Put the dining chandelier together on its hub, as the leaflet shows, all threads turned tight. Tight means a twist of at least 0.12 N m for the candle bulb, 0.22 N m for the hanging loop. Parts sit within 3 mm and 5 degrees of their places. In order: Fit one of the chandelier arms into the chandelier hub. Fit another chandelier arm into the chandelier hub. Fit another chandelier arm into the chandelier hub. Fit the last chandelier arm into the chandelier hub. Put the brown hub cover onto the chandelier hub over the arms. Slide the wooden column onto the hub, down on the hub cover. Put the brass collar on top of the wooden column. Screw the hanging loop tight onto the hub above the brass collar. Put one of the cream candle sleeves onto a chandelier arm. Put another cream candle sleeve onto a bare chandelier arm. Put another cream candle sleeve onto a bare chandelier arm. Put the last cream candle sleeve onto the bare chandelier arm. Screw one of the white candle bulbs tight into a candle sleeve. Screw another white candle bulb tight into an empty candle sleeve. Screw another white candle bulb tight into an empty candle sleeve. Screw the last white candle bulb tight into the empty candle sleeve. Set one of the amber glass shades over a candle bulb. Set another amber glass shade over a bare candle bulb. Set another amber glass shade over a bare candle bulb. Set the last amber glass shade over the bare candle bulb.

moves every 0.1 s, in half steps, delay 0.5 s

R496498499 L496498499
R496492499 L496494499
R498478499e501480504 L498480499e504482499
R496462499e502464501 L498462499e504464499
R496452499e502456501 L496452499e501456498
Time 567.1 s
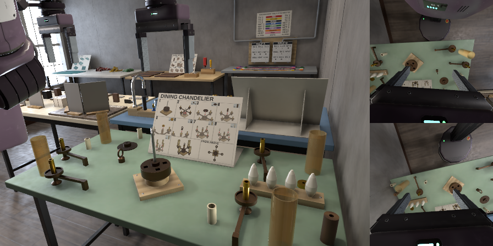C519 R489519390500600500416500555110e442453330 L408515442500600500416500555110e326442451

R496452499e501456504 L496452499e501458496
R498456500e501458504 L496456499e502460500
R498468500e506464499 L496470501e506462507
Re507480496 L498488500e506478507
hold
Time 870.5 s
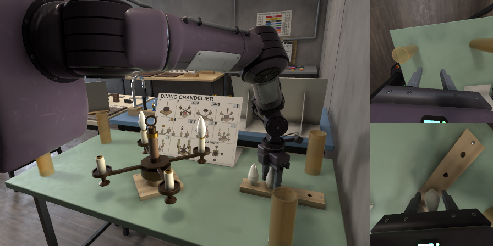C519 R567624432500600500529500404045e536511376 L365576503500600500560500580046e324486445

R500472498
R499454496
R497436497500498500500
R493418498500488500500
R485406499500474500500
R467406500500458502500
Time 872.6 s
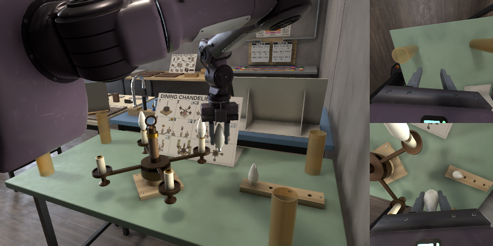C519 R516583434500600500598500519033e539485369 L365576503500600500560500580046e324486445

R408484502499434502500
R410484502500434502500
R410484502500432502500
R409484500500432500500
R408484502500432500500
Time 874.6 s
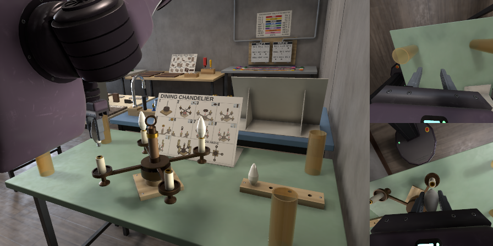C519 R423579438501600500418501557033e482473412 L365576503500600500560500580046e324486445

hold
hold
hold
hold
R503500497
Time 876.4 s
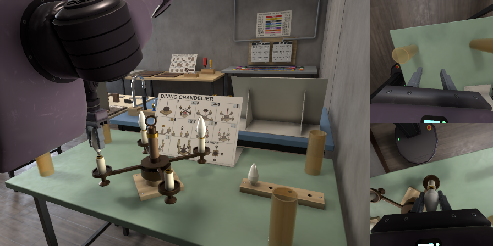C519 R423585438502600500417501555033e481476413 L365576503500600500560500580046e324487445

R501504498
R503502497
R503502497
hold
R503498497
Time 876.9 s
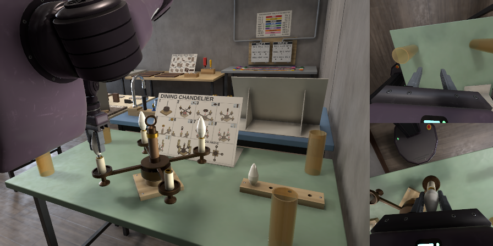C519 R423588438502600500416501555033e480477413 L365576503500600500560500580046e324486445

hold
hold
R501500498
hold
hold
R503500497500548502500
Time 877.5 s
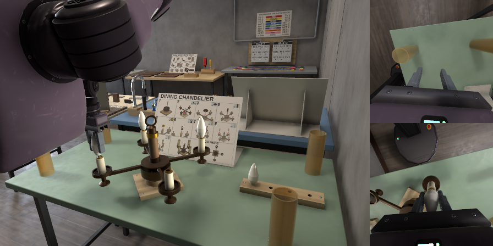C519 R423588438501600500416501555033e480477413 L365576503500600500560500580046e324487445

R503500497502596501500
R503500497502614501500
R501500498502616501500
R501500498502616501500
R501500498502616501500
R501500498502616501500e507520502
R501500498502614501500e496508501
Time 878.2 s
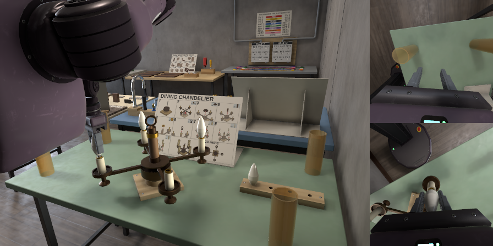C519 R423588438501600501449500586033e484483414 L365576503500600500560500580046e324486445

R501500498502614501500e496500501
R501500498502616501500e496500501
R502500500502616501500e496498501
R503502497502616500500e494500501
R503500497502616501500e496502501
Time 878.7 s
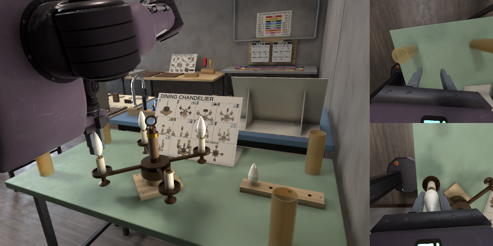C519 R423588438502600501554498584033e486489415 L365576503500600500560500580046e324487445

R503500497502614501500e492498500
R502500500502616501500e496502501
R504500499502616500500e494500501
R503500497502616501500e496500501
R503502497502614500500e496504501
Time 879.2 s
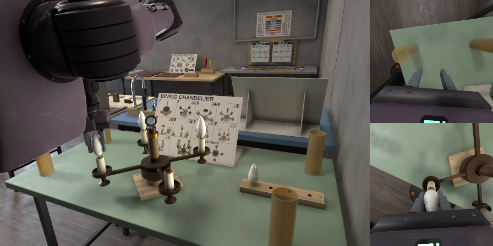C519 R423588438502600501598498481033e486489415 L365576503500600500560500580046e324486445

R503502497502616500500e494504501
R504500499502616500500e496504501
R504500499502616501500e498502500
R503500497502616501500e498506500
R503500497502616500500e496500501
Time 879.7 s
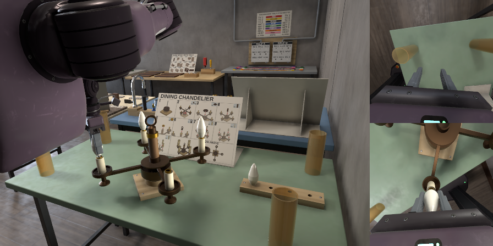C519 R423588438502600500529500404033e486489415 L365576503500600500560500580046e324486445

R503500497502614500500
R501500498502614500500e507524502
R503502497502608500500
R503500497502568500500
R503500497500524500500
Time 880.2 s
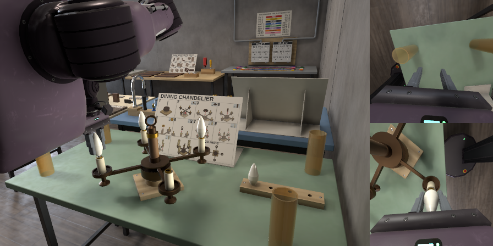C519 R423588438502600500428501431033e486489415 L365576503500600500560500580046e324487445

hold
hold
R503500497500498500512
hold
hold
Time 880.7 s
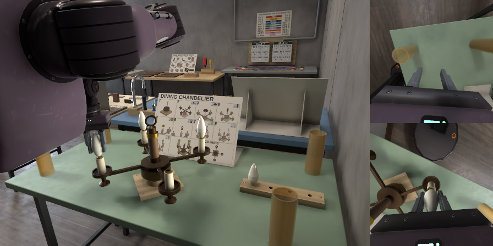C519 R423588438501600500400501497033e488495415 L365576503500600500560500580046e324486445

hold
R500500498500492500500
R499498496500452500500
R499498496498408500500e484468500
R499498496498388500500
R501498498498386500500
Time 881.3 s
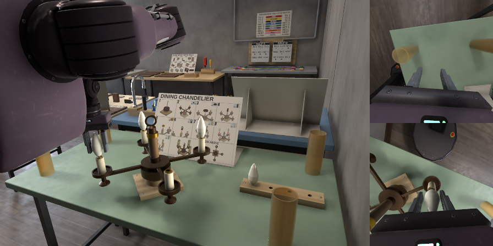C519 R423588438501600500400501497045e488495415 L365576503500600500560500580046e324486445

R501498498498386500500
R501500498498386499500e477464497
R501498498500386498500
R501498496498386500500e476460494
R501498496498386500500
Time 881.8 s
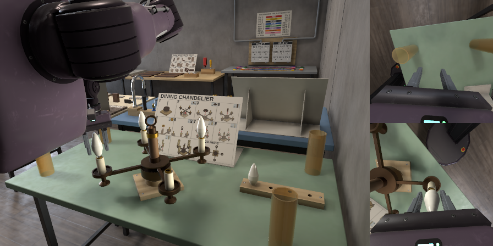C519 R423588438502600499424501435045e485488415 L365576503500600500560500580046e324487445

R501498498498386500500
R501500498498386500500e484482496
R501500498498386500500
R500498498498386500500e494496499
R501498498498386500500e502504501
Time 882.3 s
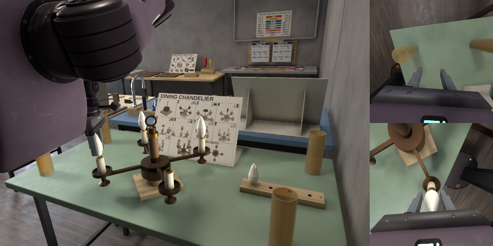C519 R423588438503600500521499402045e479477413 L365576503500600500560500580046e324486445

R501500498498386500500e500504502
R501500498498386500500e498502500
R500498498498386500500e500506502
R501498498498386500500e500504502
R501498498500386500500e498500500
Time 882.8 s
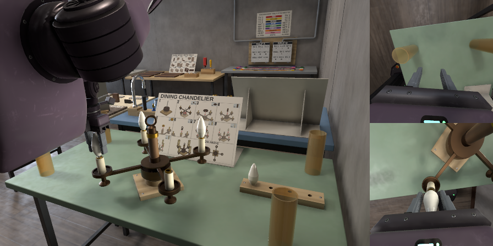C519 R423589438502600500599498483045e477474412 L365576503500600500560500580046e324486445

R501500496500386500500e500506502
R501500496498386499500e499506502
R501498498498394499500e496500501
R501498498498434500500
hold
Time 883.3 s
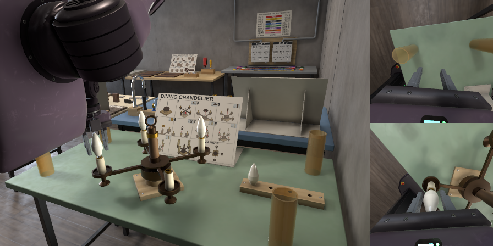C519 R423589438502600500569498572045e477474412 L365576503500600500560500580046e324486445

R501500498500496500500
hold
R501498498
R501498498500502500480
hold
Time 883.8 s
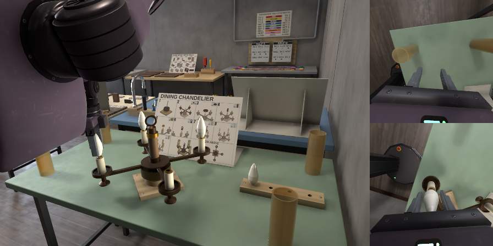C519 R423589438502600500493500600045e477473412 L365576503500600500560500580046e324486445

hold
hold
hold
hold
R501498498500508500500
